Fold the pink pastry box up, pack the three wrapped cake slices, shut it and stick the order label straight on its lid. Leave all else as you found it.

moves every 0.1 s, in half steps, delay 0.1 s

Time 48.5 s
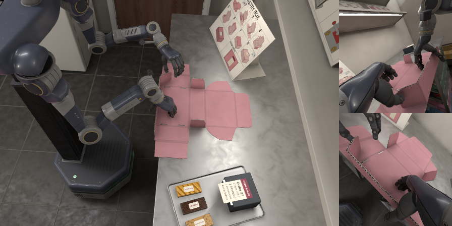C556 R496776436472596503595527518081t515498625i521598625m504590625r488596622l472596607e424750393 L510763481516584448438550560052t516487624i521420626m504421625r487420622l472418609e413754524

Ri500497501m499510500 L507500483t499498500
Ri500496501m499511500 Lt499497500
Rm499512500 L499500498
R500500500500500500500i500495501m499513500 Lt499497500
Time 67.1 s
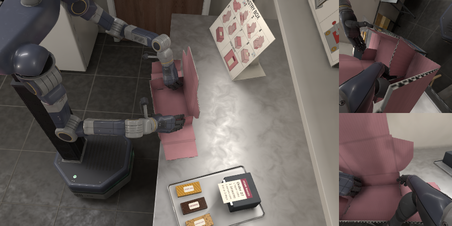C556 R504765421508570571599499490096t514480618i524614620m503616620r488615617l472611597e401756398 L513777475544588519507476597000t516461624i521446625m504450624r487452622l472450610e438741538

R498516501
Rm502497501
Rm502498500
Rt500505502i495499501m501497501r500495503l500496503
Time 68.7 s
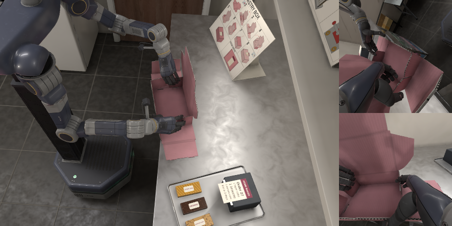C556 R504767421506571570599502490096t515485620i526608622m502616620r488608621l472605602e402756397 L508759476543588520504476597043t515482624i521424625m504425625r487426622l472425610e442737541

L488388502490488503500m500499500
L490426514478476505500
L488468527467460509500
L488490533461452508500
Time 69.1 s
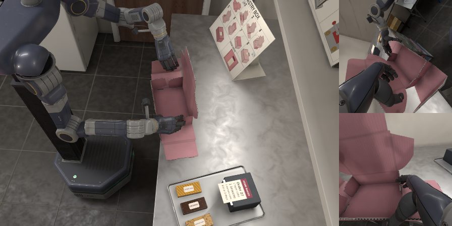C556 R505767420506571570599502490096t515483620i526609622m502617620r488607621l472605602e402756397 L505737477540590517494484599046t515484624i521423625m504423625r487423622l472420609e449730543

L490496535461452508500
L490498535461454508500
L488498533461452508500
L488498533463452508500
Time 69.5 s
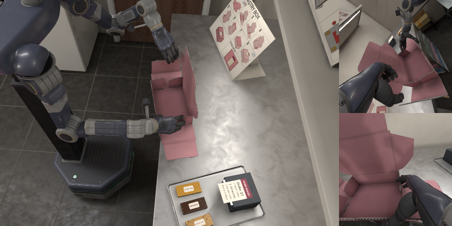C556 R505767421506571570599502489096t515483620i526609622m502617620r488607621l472605602e402756397 L502736484530595501459512590046t515484624i521423625m504423625r487423622l472420609e434741541

L488500533462454506500
Rt500499499 L486514540462454500500
L484530547465456490500
Rt500498499i495504498m502497501r500507496l499506496 L483540545473464481500
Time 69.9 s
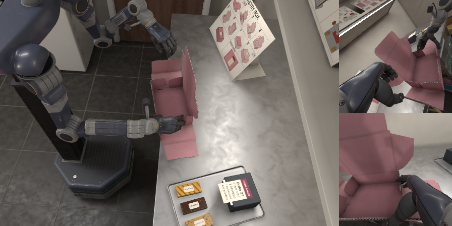C556 R505767421506571570599502490096t515483620i526610622m502617620r488607621l472605602e402756397 L499736491529594482430534563046t515484624i521423625m504423625r487423622l472420609e416752530

Rl499507495 L486546540482472476500
L487550538488476475500
Rr500503498 L490568526486476471500e432464360
L489592510485474467500e432450379
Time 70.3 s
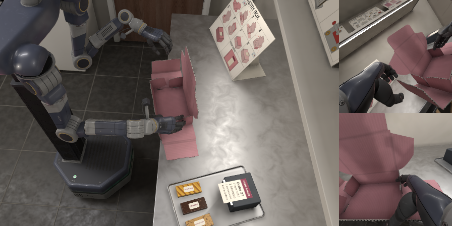C556 R504767421506571570599502490096t515481619i526611621m502619619r488614618l472610599e402756397 L497746501550583476425555537046t515484624i521423625m504423625r487423622l472420609e395754494

Rt500501501i495501500m502494503r500493504l500495503 L489576504491480478500
L495532504
Rl500498501 L501506502501498497500
Rl500501500
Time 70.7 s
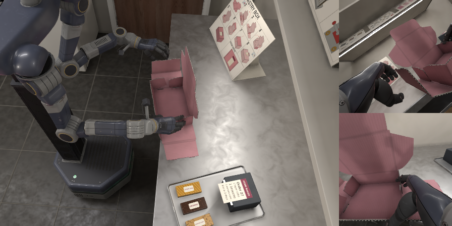C556 R504767420506571570599502490096t515480619i526611621m502619620r488610620l472604602e402756397 L496759503566572478432569522046t515484624i521423625m504423625r487423622l472420609e385747477

hold
hold
hold
hold
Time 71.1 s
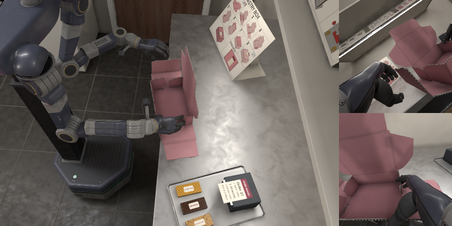C556 R505767420506571570599502489096t515481620i526611621m502618620r488607621l472605602e402756397 L496759503566572479432570522046t515484624i521423625m504423625r487423622l472420609e385747477

L499498503
hold
hold
R499508503500498506500 L505522469499494498500
R503508501501498508500t500508502i495498501m502492502 L508542441499488496500e478466450
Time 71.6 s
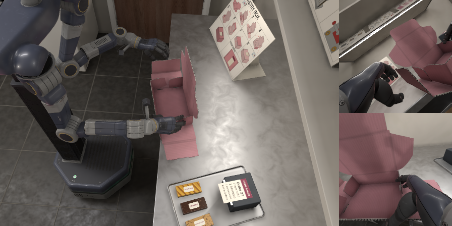C556 R505767420506571570599502489096t515481620i526611622m502618620r488607621l472605602e402756397 L497759503567572479432570522046t515484624i521423625m504423625r487423622l472420609e385747477

R504508499501498508500 L507530437499492496500e486466450
R504510499499500509500t500507502i495498500r500499500 L507506449499498496500e497476465
R503510501499500509500t499505501i495499500 L507492458499510496500e501494489
Rt499505502i495500500m501493503 L509488462499518496500e503512516
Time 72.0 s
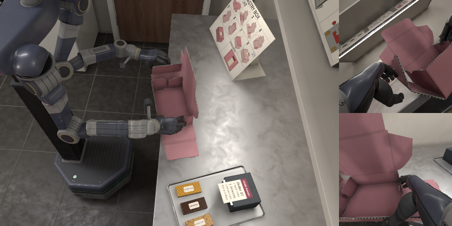C556 R506767420504572570599505489096t516487622i526605623m503616620r488607621l472605602e404755396 L498764490569569481433572519046t515484624i521423625m504423625r487423622l472420609e382741468

Rt499505502i495501500 L509486463499526496500e504528545
Rt500506502i495500500 L511486463497534497500
Rt500507502i495499501m501492503r500499500l500499501 L512486465497540499500
Rt500511503i496495502m502488504r500496500l500497502 L512492467500544500500
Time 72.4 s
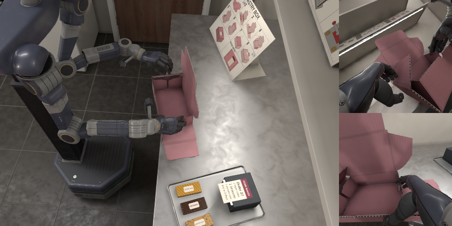C556 R506767420504572570599505489096t515492623i525604624m502615621r488606621l472605602e405755396 L501760480564567463442574534046t515484624i521423625m504423625r487423622l472420609e385748480

Rt500516504i496489503m502482505r500494500l500496503 L515496468503546503500
Rt500513503i496492502r500492500l500493504 L514498472506548506500
Rt500508502i497498501m502486503 L513504481512544511500
Rt500501500i497504499m502491501 L511510490518540515500
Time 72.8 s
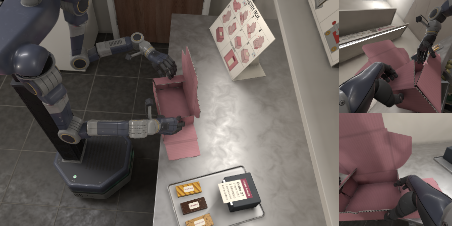C556 R506767420503572570599506489085t515500626i524593628m502607624r488598621l472598606e405755396 L503761473544573447454569557047t515485624i521423625m504423625r487423622l472420609e398756505

Rt500498500i497505499m502493501 L510512493524536517500t501498500
Rt500497499i497506498 L510514491531532517500
Rt500497499m502494501 L510514491535528516500t500499500
Rt500498499i497506498 L510514491537528517500
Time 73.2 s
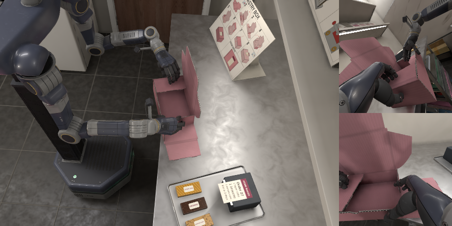C556 R506767420503572570599506489091t515495625i523595627m502608624r488597621l472597606e405755396 L505763472523586454463551577046t515483624i521423625m504422624r487423622l472420609e411754522

Rt500499500 L509522489541526516500e592458563
Rt500492498i498513496m502501500r500513499l500508495 L508534485543526516500m500500502
Rt500490497i498514495r500510499l500509495 L506554486543526516500m500500503
Rt500492497i497517493r500510499l500509495 L508548485537522511500
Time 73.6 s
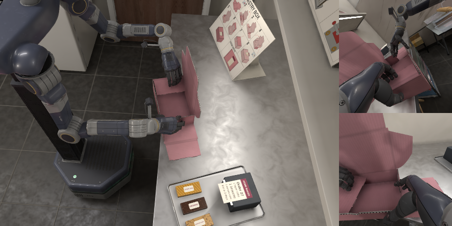C556 R505768420503572570599506489096t515491624i523598627m502611624r488604621l472600604e405755396 L506767471506597478476523594046t515483624i521422625m504422625r487423622l472420609e430745536

Rt500494497i497515493m502497501 L503522495522512503500m500502501
Rt500498499i496516492m503495501 L496504499506504500500
Ri496515492m503493502 Li500501500
Ri496513492m503490503
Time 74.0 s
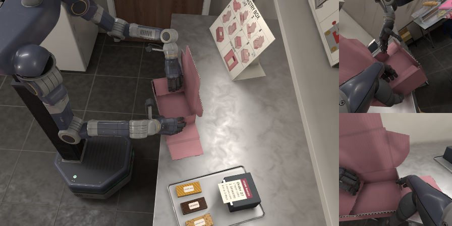C556 R506768420503572570599506489096t515484621i522607624m502616622r488610620l472607601e405756396 L506771470501600491484509598047t515484624i521422625m504423626r487423622l472420609e439741537

Rt500501500i496513491m504488503
R500500500500500500500i496514491m504486504
Ri496512491m504483504 Lm500501499
Ri495512493m504480505 Lt499498500
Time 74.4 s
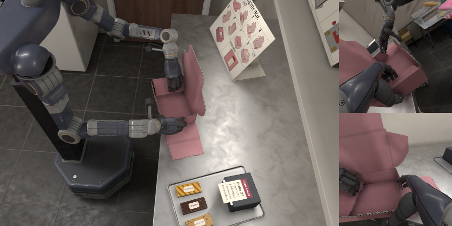C556 R506767420504572569599505488096t515485621i523609621m502619621r488610620l472607601e405755396 L506771470501600491483509598047t515484625i521422625m504423626r487423622l472420609e439741537

Ri495510494m505478505
Ri494510496m505476505
Rm505474505 Li500502500
Ri494511497m505473505 Lt499497500
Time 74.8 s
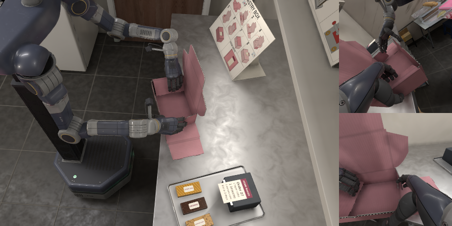C556 R506767420504572569599505488096t515485621i523607621m502618621r488610620l472607601e405755396 L506771471501600491483509598047t515484625i521422625m504423626r487423622l472420609e439741537

R493504504501498504500i493511496m505471504 L498500501
R492506507504496505500i493513495m505470504 L498502501502502499500
Ri493514494m506469504 Lt499497499
Ri493516493m506468504
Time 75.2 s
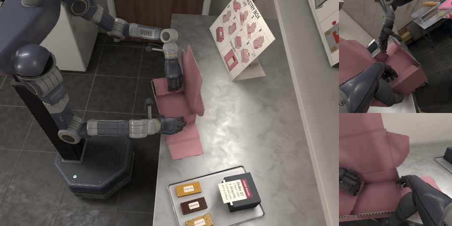C556 R506767420503571570599506490096t515485621i522605623m502616622r488610620l472607601e405755396 L506771471502600491484509598046t515484625i521423626m504423625r487423622l472420609e439741537

R496504506i492516492m506467503
Rm506466503
Ri492516491m507465503 Lm500499500
Ri491516491m507464503 Lt500499500m500504500r500504500l500505500
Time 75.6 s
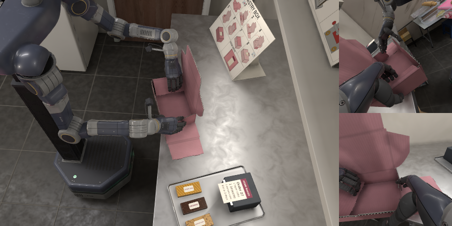C556 R506767420504572570599506489096t515485621i522606624m502615622r488610620l472607601e404755396 L506772471501600491484509598046t515484624i521423626m504423625r487423622l472420609e439741537

Ri491517490m507464502 L496502501m500505500r500505500l500507500
Ri491518490m507463502 L497502503503498501500t500500501i500501500r500505500l500507500
Rm507463501 L497502505t501486498i500506499m500502499r500504500l500503500
Ri490519488 L497502505502498499500t502470493i499514497m500505498r500502500
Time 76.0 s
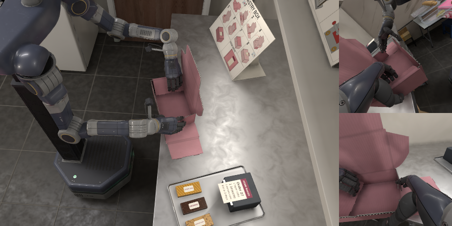C556 R506767420504572570599506489096t515485621i522605624m502614623r488610620l472607601e404755396 L506772471501600492483508598045t515485625i521424625m504426626r487428622l472427609e439741537

R495506504i490520488m508463501 L497504505502498499500t504458485i499521494m500510496
Ri490520487 L496502501502498499500t503463487
Ri489519487 L497502499t502471489i500519495m500510498r500504500l501504500
Ri489518488 L499502498503498501500t501477491i500520494m501508499r500506500l501506500
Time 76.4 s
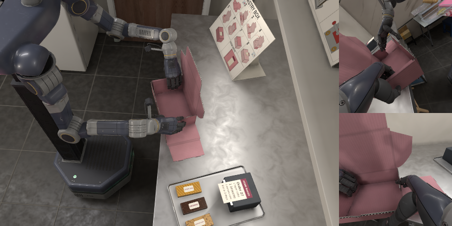C556 R506767420504572569599505488096t515485621i522606624m501614622r488610620l472607601e404756396 L505772473501600494482506598016t517464621i520434623m504433623r487429622l472427609e438741537

Ri489517488m509463501 L498502501t501476490i500521493m501509498r500507500l500507500
Ri488520489 L499502503502498499500t501474489i499522493m501510498r500506500l500506500
Ri488522489m510463501 L497502503502498499500t501473488m500509498r500505500l500505500
Ri487523489 L497502503i499519493m500508498r500504500l500504500
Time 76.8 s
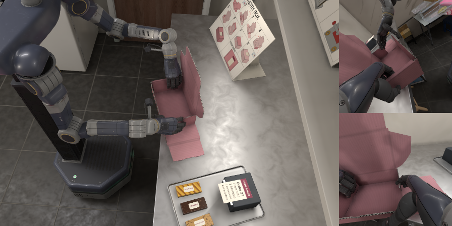C556 R506767420504572569599505488096t515485621i522602623m501613623r488610620l472607601e404756396 L505773473501600496480504598005t517461621i521441623m505440622r487437622l472435609e438741537

Ri487523489m510463501 L498502501502498499500t502476488i500518493m500507498r500504500l500504500
Ri486524489m511463501 L499502503503498501500t502476488m500509497r500504500l500503500
L497502505503498501500t502475488i499519493l500503500
Ri485524487 L497504505t501473487m500509497r501506498
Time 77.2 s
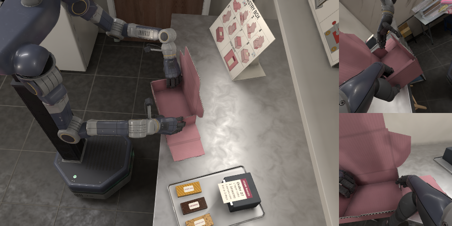C556 R506767420504572569599505489096t515485621i523604624m501613623r488610620l472607601e404756396 L505773474500600497479503598003t517460621i523442624m504442623r487441622l472440609e438741538

Ri485523486m511463501 L497504503502498499500t501472486i497519492m500509496r501506498l500503500
L497504505503498501500
Ri484523485m512463501 Li498520491m501510495
hold
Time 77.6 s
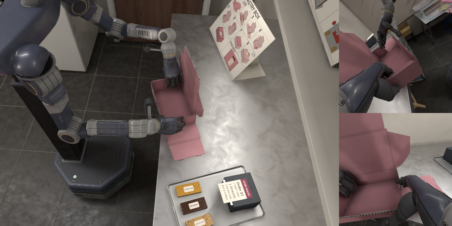C556 R506767420504572569599505489096t515485621i523606624m502613623r488610620l472607601e404755396 L505773474500600498478502598003t516460622i520442624m504442623r488442622l472442609e437742538

Ri483524484
hold
Ri483524483m513463501
Ri482525483
Rm513462501 Li495519492m500510496l501502500
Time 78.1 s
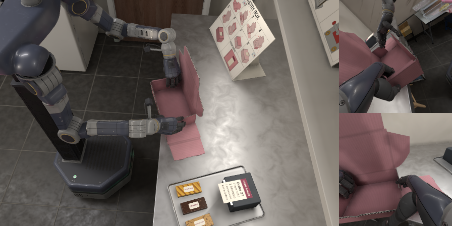C556 R506767420504572569599505489096t515485621i522606624m501613622r488610620l472607601e404756396 L505773475500600498478502597003t517461622i524443624m505442623r488443622l473443609e437742538

Ri482526483m513462501
R497506505501496504500t500501501i489515492m511473503r500495501l500496503 L499506503
R497504503488492502500t500510503i497496501m505479503r500487501l500490506
R497502503474486498500i498491502m503483503
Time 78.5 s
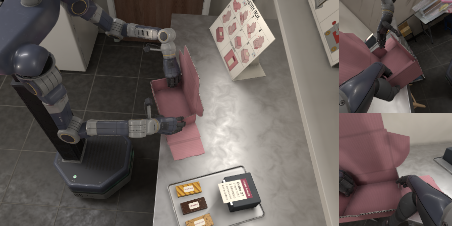C556 R505767420504572569599505489096t515485621i522607623m502614622r488609621l472606601e404755396 L505773475500600498478502598003t515461622i516443624m505443624r488443622l473443609e437742538

R498500501467484496500t500510502i498491502m502484503r500487500 Lt502472486m500510495r501506498
R497502497465484495500t500504501i498490501r500488500l500493503
R497500497464484493500i498487500m501488501r500488500l500492503
R495494497463484491500t500506500m501487500r500488500l501492503
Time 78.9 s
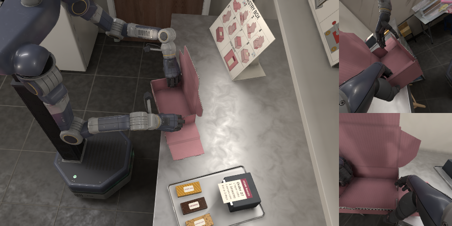C556 R505768419501586550600499499088t515496624i522597626m503602625r488592621l472596607e407755395 L505773475500600498478502598003t515461622i516443624m505443624r488443622l473443609e437742538

R491460499460486488500t500511500i500490500m500488500r500495500l501492501 L504506505502502499500
R486424502460488481500t500510500i500495500m500488500r500496500 L509506508502508499500
R483420524469490470500t500510500i500495500m500490500 L512506511500510500500
R482432548479490461500t500509500i500496500m500495500l499497500 L512506511500510500500t501472486i503519491m500511494r500504498l499500500
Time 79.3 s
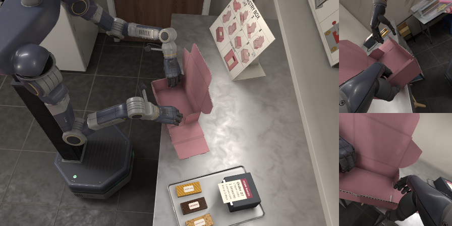C556 R504760417507597523599490511064t515505625i521583626m504586625r488582621l473585609e409755393 L506773475500600498481502598003t515461622i516443624m504443623r488445622l473445609e439741538

R480442563484488457500t500502500i500498500m500499500 L510506511500510500500
R483448564488488457500t501514499i500490499m500496499l500498500 L512506511500510500500
R490466541493492471500t500500499i500499500m500499500 L512506511502510499500
R496488514t501514498i500494499m500495499 L514504510502510499500t500473487i504521491r500502499
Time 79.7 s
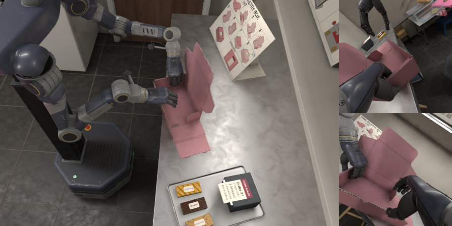C556 R501745430538592512589460523046t516516625i521576625m504579625r488580621l472582609e399756399 L508773477500600498490502599003t515461622i516442624m503444623r488446621l472445609e443738539

Rt499496500i500505500m500501500 L513504508500510500500
L513504506500510500500
L511504507502510499500
L511504507500510500500t499474487i504522490r500501500
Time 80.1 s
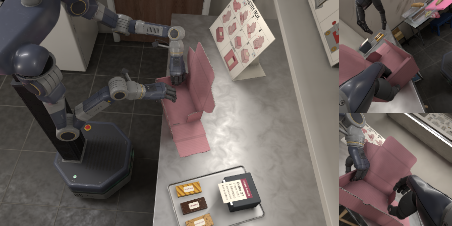C556 R501745431540591511588459524046t515517624i521578625m504579625r488580621l473582609e399756399 L511773479500600498497502600002t516461622i516442624m503444623r488446621l472445609e446736538

L511504509500510500500
L511504509502510499500
L511504507502510499500t498474488m502511494
L510504505500510500500
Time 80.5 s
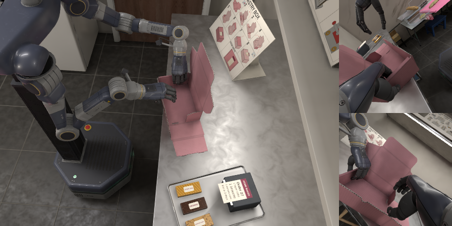C556 R501745431540591511588459524050t515514624i521580625m504580625r488580621l473582609e399756399 L514773480500600498505502600002t516461622i518442625m503444623r487447621l472445609e451732538

L508504504499508498500
Lt496474487i502521490
hold
hold
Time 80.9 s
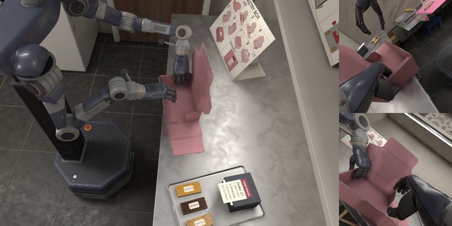C556 R501745431540591511588459524050t515514624i521580625m504580625r488580621l473582609e399756399 L515773481500600498509502600003t516461622i519442625m505444623r487447621l472445609e452731537

Li499518492m500511493
Li498516493
hold
R499500498
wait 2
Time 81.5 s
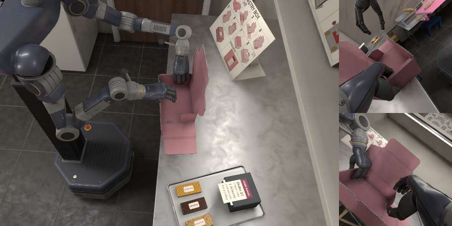C556 R501745431540591511588459524050t515514624i521580625m504580625r488580621l473582609e399756399 L516773481500600498509502600003t516461622i522442625m504444623r487446621l472445609e452731537

hold
R490510547501508496500 Lt495476489i499513495
R480518595501516491500 Lt493480491i499511496m500510494l500499500
R476520615501518489500 Lt494483493i499509497m500509495r500501500
R476520615501516489500 Lt494485494i499511496
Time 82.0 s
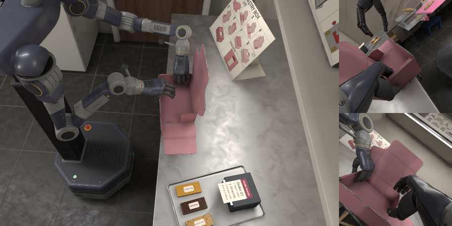C556 R499747441543590509588456518050t515514624i521580625m504580625r488580621l473582609e397756400 L515773481500600498509502600003t516461623i522442625m504444623r487446621l472444609e452731537

R477522612501516491500 Lt495487495i500511496m501508495
R480522609501516491500 Li500510496r500500499
R484522608502510493500 Lt495488495i500509497m501507496r500499500
R489526602503504495500e591478534 Li499508497
